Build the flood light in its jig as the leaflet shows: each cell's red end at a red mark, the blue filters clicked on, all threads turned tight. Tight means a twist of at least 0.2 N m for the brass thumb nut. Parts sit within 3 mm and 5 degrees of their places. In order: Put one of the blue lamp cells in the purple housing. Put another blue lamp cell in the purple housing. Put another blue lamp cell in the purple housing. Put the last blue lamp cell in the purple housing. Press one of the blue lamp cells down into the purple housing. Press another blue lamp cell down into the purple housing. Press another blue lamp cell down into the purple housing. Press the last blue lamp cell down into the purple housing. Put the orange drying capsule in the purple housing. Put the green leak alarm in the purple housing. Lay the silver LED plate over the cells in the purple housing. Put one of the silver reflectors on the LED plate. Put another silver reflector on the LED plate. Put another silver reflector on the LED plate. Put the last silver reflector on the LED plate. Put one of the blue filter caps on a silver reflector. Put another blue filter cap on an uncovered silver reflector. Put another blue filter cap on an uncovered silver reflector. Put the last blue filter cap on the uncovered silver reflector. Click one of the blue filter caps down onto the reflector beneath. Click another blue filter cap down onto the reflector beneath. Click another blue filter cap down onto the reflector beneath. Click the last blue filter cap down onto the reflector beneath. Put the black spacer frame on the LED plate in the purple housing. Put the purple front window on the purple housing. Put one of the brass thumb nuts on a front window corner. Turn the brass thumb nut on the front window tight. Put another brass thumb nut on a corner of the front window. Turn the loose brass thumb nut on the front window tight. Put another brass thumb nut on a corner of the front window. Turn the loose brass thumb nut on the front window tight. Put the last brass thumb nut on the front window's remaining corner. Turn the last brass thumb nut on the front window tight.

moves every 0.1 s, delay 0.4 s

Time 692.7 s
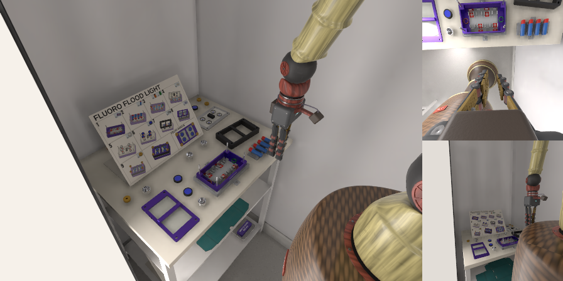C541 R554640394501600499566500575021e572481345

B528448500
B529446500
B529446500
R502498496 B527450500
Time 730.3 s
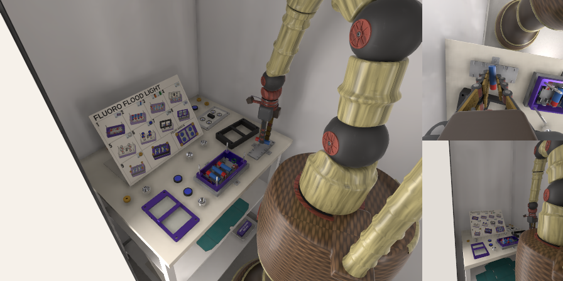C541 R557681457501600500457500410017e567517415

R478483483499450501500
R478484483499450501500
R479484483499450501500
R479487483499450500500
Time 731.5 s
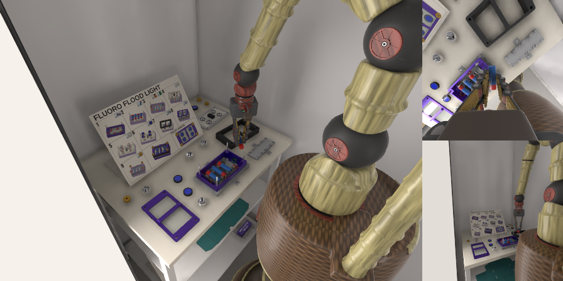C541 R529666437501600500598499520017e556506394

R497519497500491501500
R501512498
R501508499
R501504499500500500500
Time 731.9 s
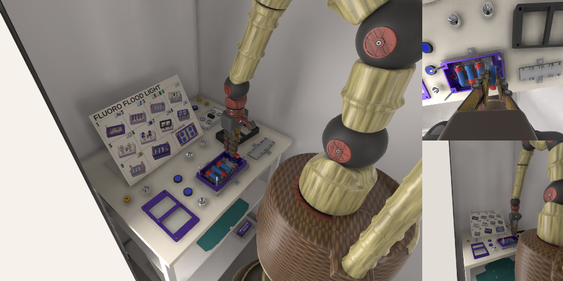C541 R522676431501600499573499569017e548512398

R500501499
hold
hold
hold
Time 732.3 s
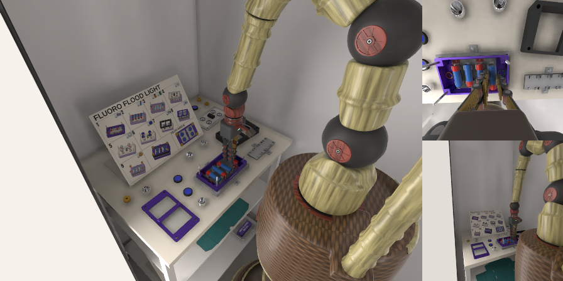C541 R521683431500600499567500574017e545516402

hold
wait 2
R500501500
R500503500
R500503499
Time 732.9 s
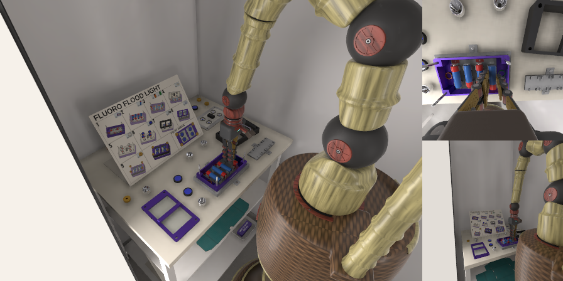C541 R521683430501600499567500575017e544517402

R501503499
R501504499
R501506499
R501507499
R501508499
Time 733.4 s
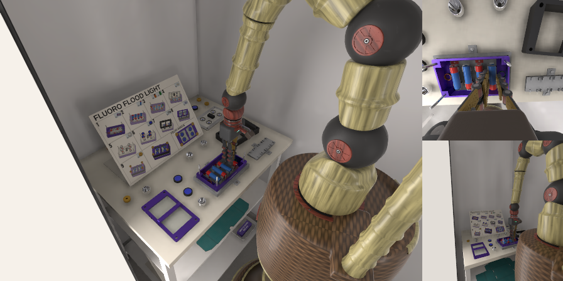C541 R521685431501600499567500575017e543518403

R501506498
hold
R501504498500500500500
hold
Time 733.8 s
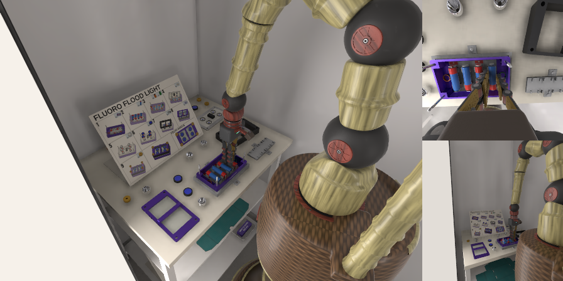C541 R521686431501600499567500575017e543519404

hold
R502502498
R502500498500500500510
R502499498500500500505
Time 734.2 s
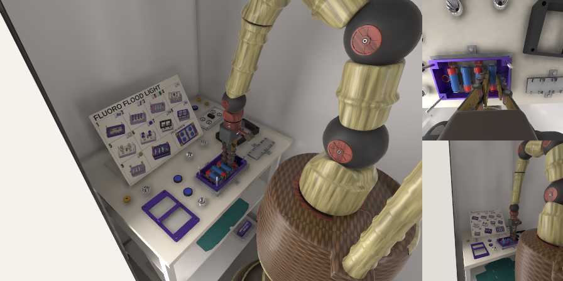C541 R521687431501600500566500575017e542520404

hold
R502498498
hold
R500497500
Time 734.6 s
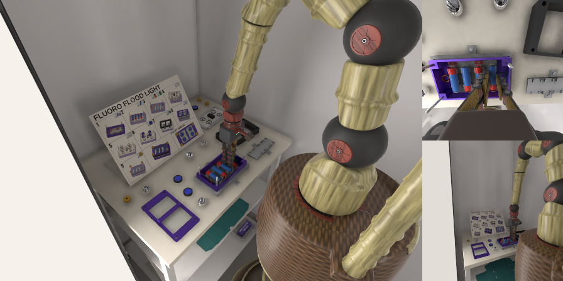C541 R521687431501600500566500575017e542520404

R500496500
R500492499
R501488499500500500478
R501489499
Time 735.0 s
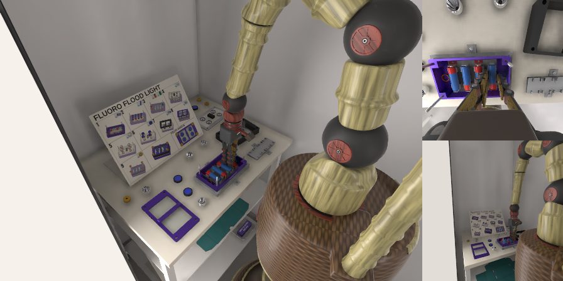C541 R521687431501600500566500575022e543519404

R502494499
R501497499
hold
R500500499
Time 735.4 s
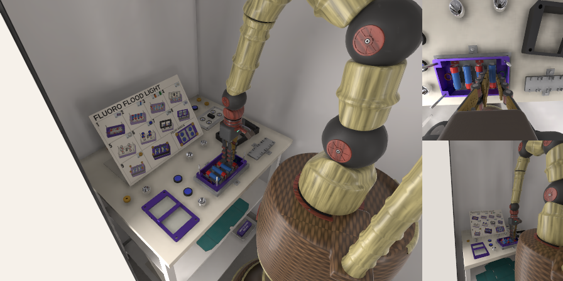C541 R521683431501600500566500575016e544517402

R501501499
R501503499
R501505499
R501506499
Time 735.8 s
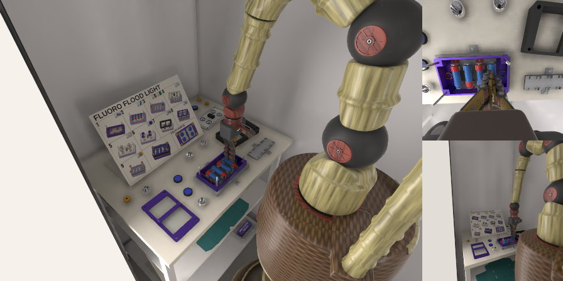C541 R521683431501600500566500575000e545516402

R501506499
R501506499
R501508499
hold
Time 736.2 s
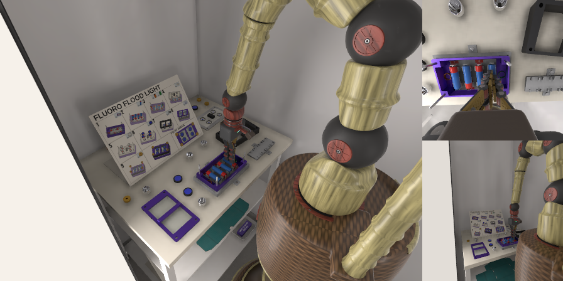C541 R521685431501600500566500575000e544518403

hold
R502498499
R500492497
R490491487
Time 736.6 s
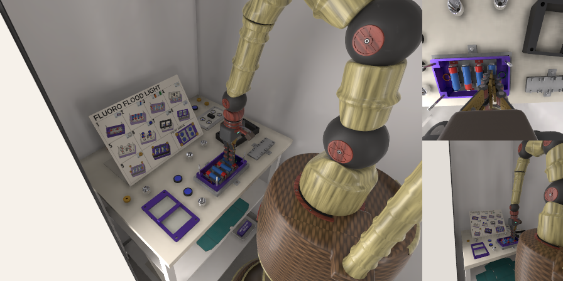C541 R521686431500600500566500575000e543519404

R482494477
R486500481
R494503492
R500505499
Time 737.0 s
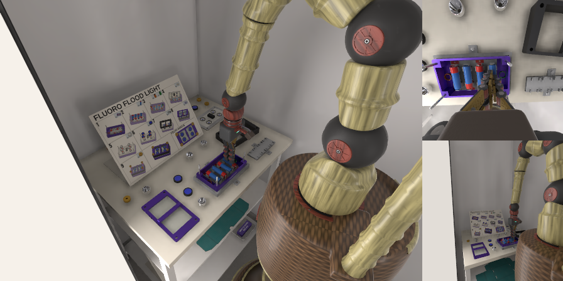C541 R520684430501600500566500575000e543518402

R502505501
R502505500
R501506500
R501507500
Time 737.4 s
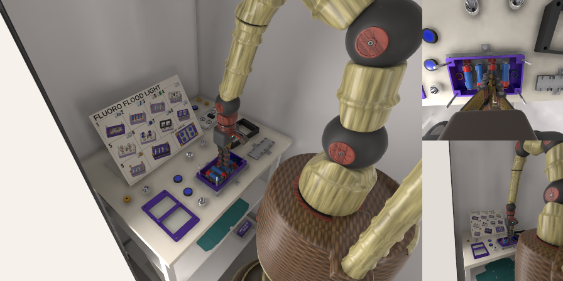C541 R515685424501600500566499575000e540518399

hold
hold
R501498500
R499492498
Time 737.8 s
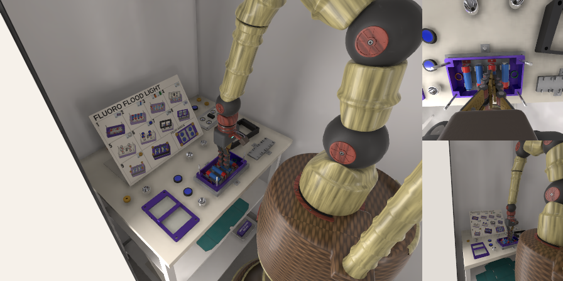C541 R515686424501600500566500575000e539518399

R490491487
R483494477
R487500481
R495503492
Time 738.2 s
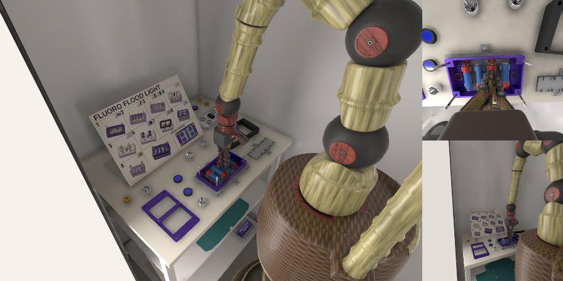C541 R515685424501600500566500575000e539518399

R500505499
R501505501
R501505501
R501507501
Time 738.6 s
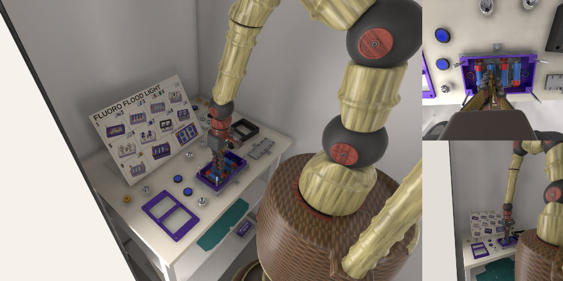C541 R510684417501600500566499575000e537517394

hold
hold
R501499500
R499492498
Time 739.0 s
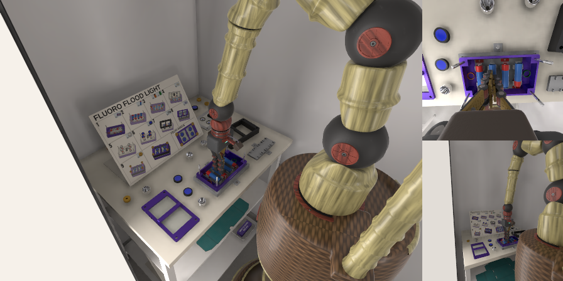C541 R510686418501600500566500575000e536518395

R490490488
R483494478
R487500481
R495504492
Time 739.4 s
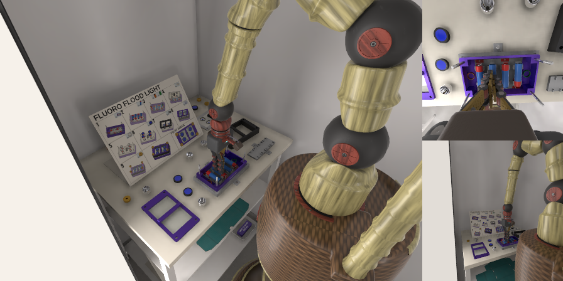C541 R509685418501600500566500575000e536518395

R500505500
R502505502
R502506501
R502507500
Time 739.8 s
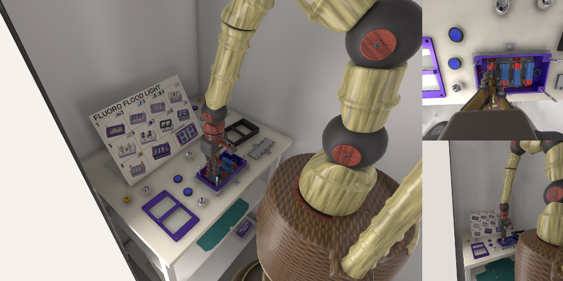C541 R504684411501600500566499575000e533517390

R502507500
hold
hold
R502503500
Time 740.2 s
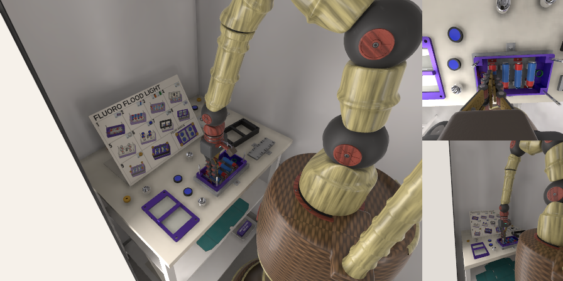C541 R504686411501600500566500575000e532518391

R502498500
R501489500
R500477501500499500523
R495464502500497500500
R488456504500494501500
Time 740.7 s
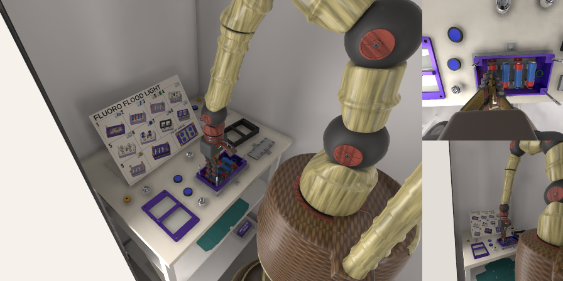C541 R504686411501600500566500575000e532519391

R474455509500489501500
R462458513501484501500
R453463517501480502500
R451467518501479502500
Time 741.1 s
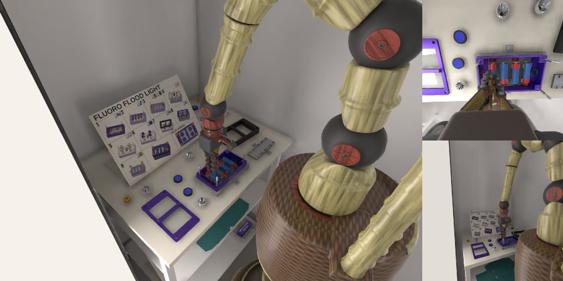C541 R503678412501600500565500576000e537513388

R450468517501479502500
R451467517500479503500
R452467517500478503500
R452468517500478503500
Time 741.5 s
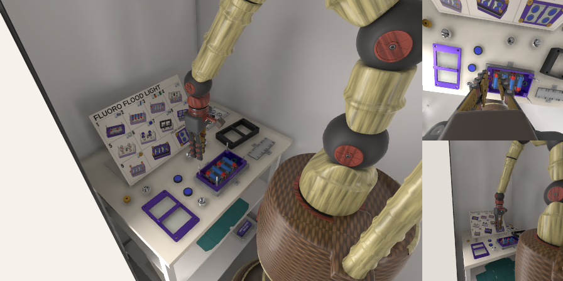C541 R488660417498600501547500588023e540506383

R450469517501479503500
R450470518501479504500
R451470517501478505500
R451470517502478505500
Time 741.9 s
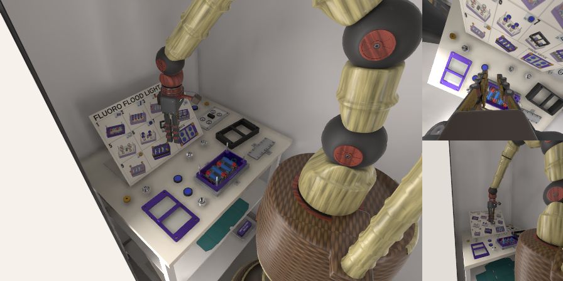C541 R467647424495600500517500599023e536506384

R451470517503478506500
R451471517504478507500
R450472517504478507500
R449474517505477506500
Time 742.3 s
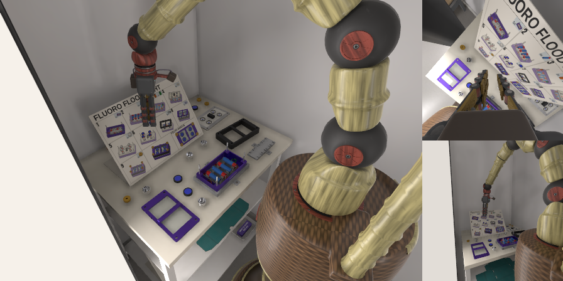C541 R444634431491600499485500599023e528509387

R448477517504477505500
R449482518503478504500
R453499522502483503500
R460519524502489502500
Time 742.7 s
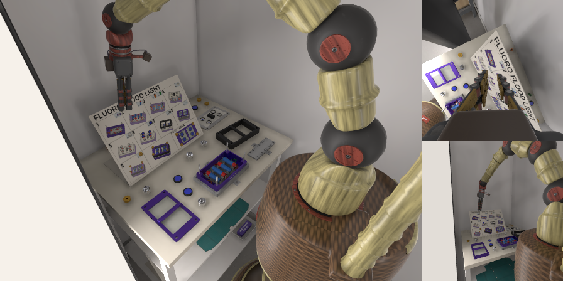C541 R423622438483599499454493588023e519515391

R472540521501495502500
R482552516
R491558510
R495559506
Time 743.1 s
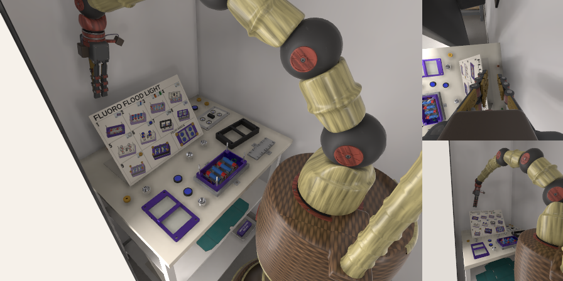C541 R400616446479598497429487569023e505528398

R498560504
R498561504
R499559503
R500555502
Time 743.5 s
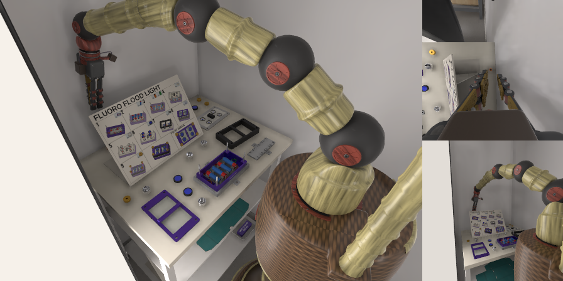C541 R390637454479598496426486565023e495547405

R500546502
R501537501
R501527501
R500519501
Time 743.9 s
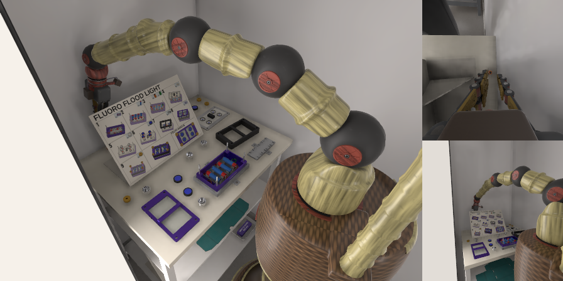C541 R388662456478598496426486566023e491561408

R500513501
R501508500
R501504500
R502501499
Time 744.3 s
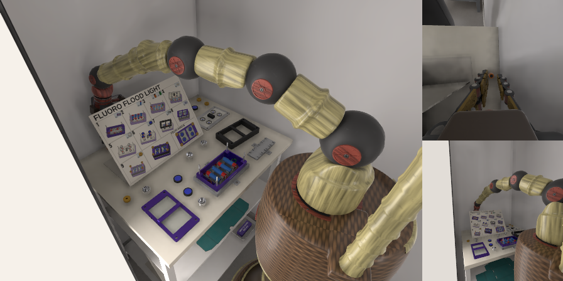C541 R387679457478598496426486566023e488572410

hold
hold
hold
hold
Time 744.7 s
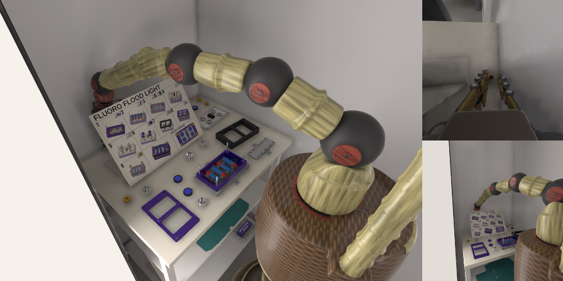C541 R386684457478597497426485566023e487576410

hold
R502498500
hold
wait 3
R502498499
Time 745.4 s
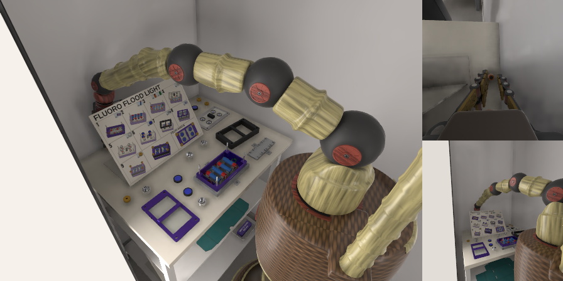C541 R387685457478597497426485566023e487577410

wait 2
R503503499
R505507500500499500500
R504509500
R502505500500500500500
R501502499
R501499499500500500488
R502498499
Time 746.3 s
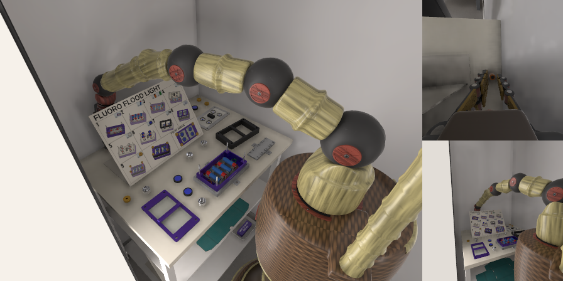C541 R388687457478598496426486565023e487577411

R502499499
hold
hold
hold
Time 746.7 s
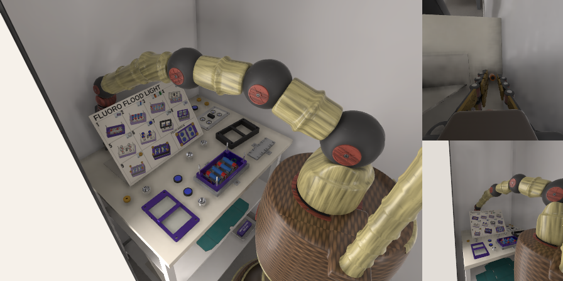C541 R387689457478598496426486565023e487579411

hold
hold
R502498499500500500495
hold
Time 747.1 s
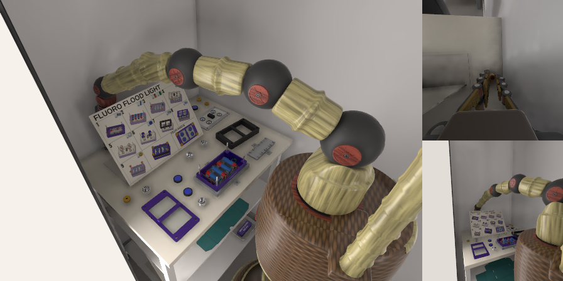C541 R387689457478598496426486565015e487580411

hold
R502487499
R503476498
R504461497
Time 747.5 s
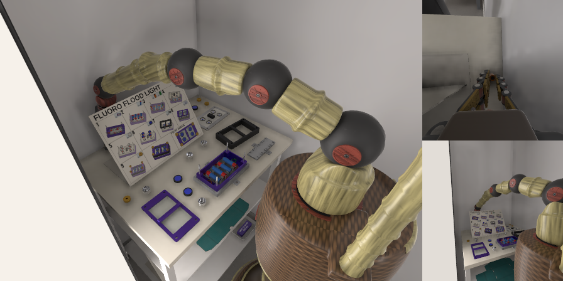C541 R387689457478598496426486565014e487580411

R506453495500500500500
R506443495
R505439496
R504437496
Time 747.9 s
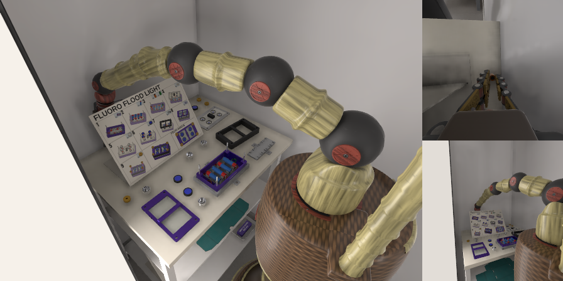C541 R388683457478598496426486565014e488576411

R505437496
R506437495
R508436494
R511437490
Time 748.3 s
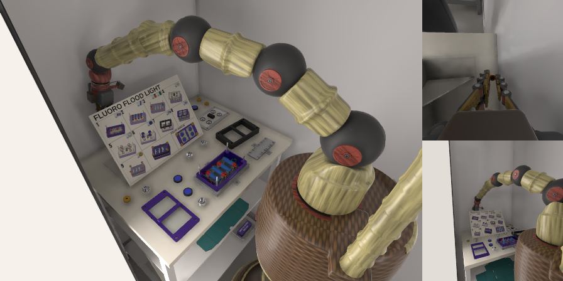C541 R390659456478597497426485566014e492559408

R516441486
R526450480
R536462475
R546483474498500498500
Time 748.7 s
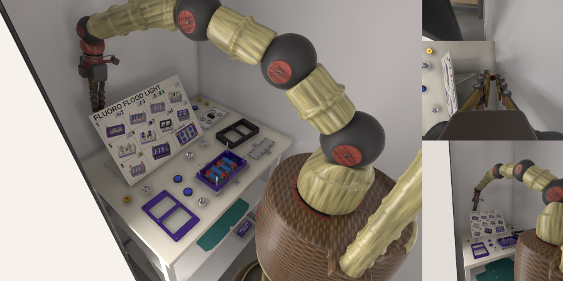C541 R392633454478597497426485566014e497544405

R553502476497500496500
R554518479496500495500
R552524480495500495500
R552527480495500494500
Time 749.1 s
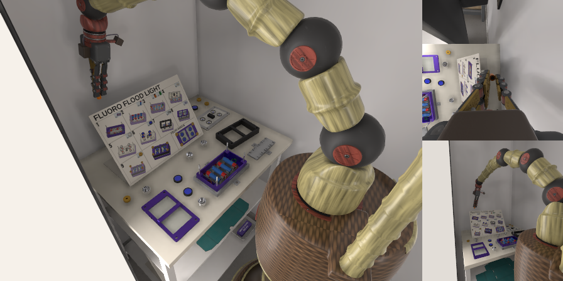C541 R402616446477597497426485566014e508526398

R552527480496500495500
R552527480496499495500
R552527479497499496500
R552527480
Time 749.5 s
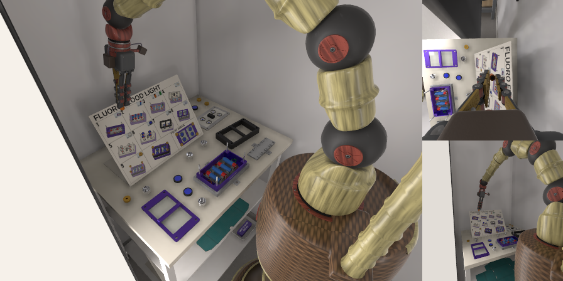C541 R426623436483598491426493566014e521514392

R552528480
R551528479
R550529479
R550529480
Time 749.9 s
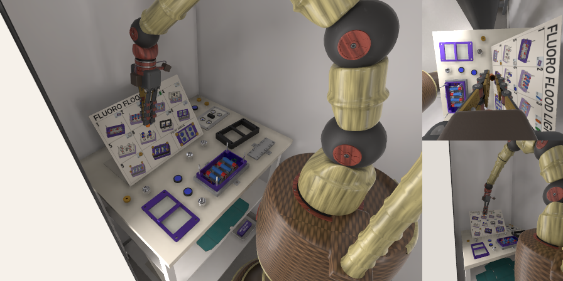C541 R448635427488598487425500566014e529510389

R550529480
R550529480
R549531481
R544533483
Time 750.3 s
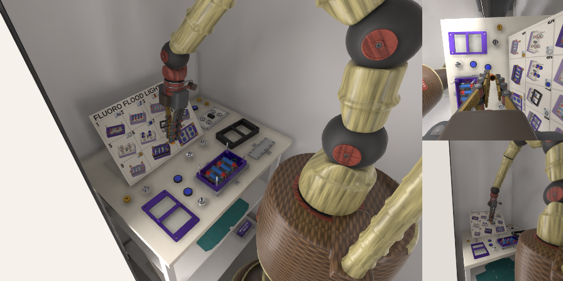C541 R470648419489598487425500566014e539506386

R537536485
R526536490
R515533494
R507526497
